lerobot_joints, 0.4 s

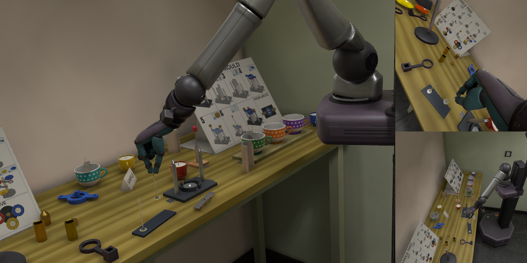R joints -54 45 -22 96 135 -11 -101, 552 313 154, 5 0 -100, 100 8 5, 0, tips 15 37 125, 17 52 126, 6 44 73, -10 40 64, -22 39 59. Torso joints 797. Base. Camera -2 1327 590, 36 -89 -29, -93 -35 -10
{"j1.pos": -53.8, "j2.pos": 44.7, "j3.pos": -21.7, "j4.pos": 96.5, "j5.pos": 135.3, "j6.pos": -11.5, "j7.pos": -100.5, "grip.pos": 0, "thumb_x.pos": 15.0, "thumb_y.pos": 37.4, "thumb_z.pos": 124.8, "index_x.pos": 16.9, "index_y.pos": 51.6, "index_z.pos": 125.6, "middle_x.pos": 6.2, "middle_y.pos": 43.5, "middle_z.pos": 72.7, "ring_x.pos": -9.6, "ring_y.pos": 40.2, "ring_z.pos": 64.4, "little_x.pos": -21.6, "little_y.pos": 38.9, "little_z.pos": 58.5, "t1.pos": 797.2, "forward.pos": 0.0, "left.pos": 0.0, "turn_left.pos": 0.0}

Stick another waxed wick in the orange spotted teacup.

{"j1.pos": -49.8, "j2.pos": 28.0, "j3.pos": -24.0, "j4.pos": 111.7, "j5.pos": 131.0, "j6.pos": -11.2, "j7.pos": -103.2, "grip.pos": 0, "thumb_x.pos": 15.3, "thumb_y.pos": 40.3, "thumb_z.pos": 124.0, "index_x.pos": 16.5, "index_y.pos": 53.4, "index_z.pos": 125.3, "middle_x.pos": 6.2, "middle_y.pos": 43.5, "middle_z.pos": 73.4, "ring_x.pos": -9.7, "ring_y.pos": 40.2, "ring_z.pos": 64.2, "little_x.pos": -21.4, "little_y.pos": 38.9, "little_z.pos": 58.8, "t1.pos": 796.8, "forward.pos": 0.0, "left.pos": 0.0, "turn_left.pos": 0.0}
